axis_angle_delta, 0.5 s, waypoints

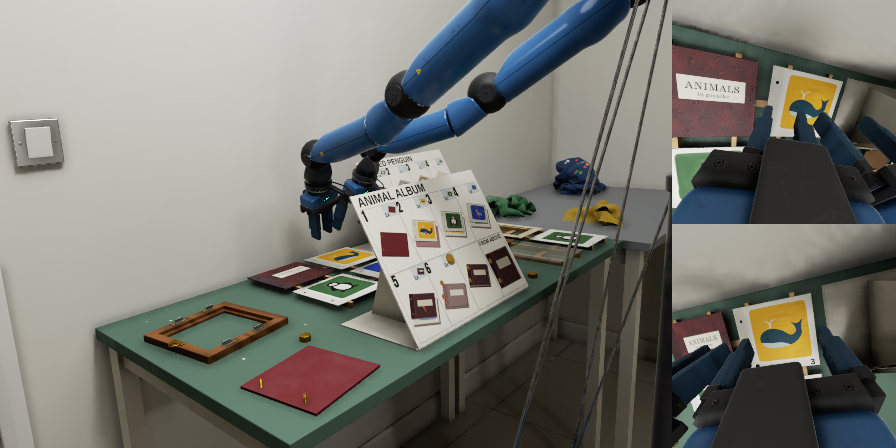R 713 -3 108, 36 6 -93, -7 -99 -9, 94. L 720 108 107, 24 -26 -93, -6 -96 26, 33. Base. Camera -267 1137 433, 66 -72 -21, -75 -66 -5

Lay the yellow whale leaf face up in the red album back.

right position: 0.1 0.0 -4.6; rotation: -0.33 -0.74 -0.59 0.2
left position: 0.0 0.0 -4.6; rotation: -0.12 -0.80 0.59 0.1
base: 0.0 0.0 0.0
